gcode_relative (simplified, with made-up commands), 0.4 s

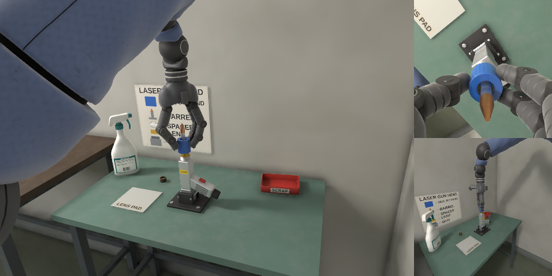R 645 -465 210, 0 0 -100, 38 -92 0, 28, tips 0 -25 176, 15 25 178, -15 25 178. Base. Camera -152 -473 525, 93 -7 -36, -10 -99 -6

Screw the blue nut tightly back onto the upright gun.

G91 G1 X0.3 Y-0.4 Z-15.9 A0.0 B0.0 C0.0 S13.3
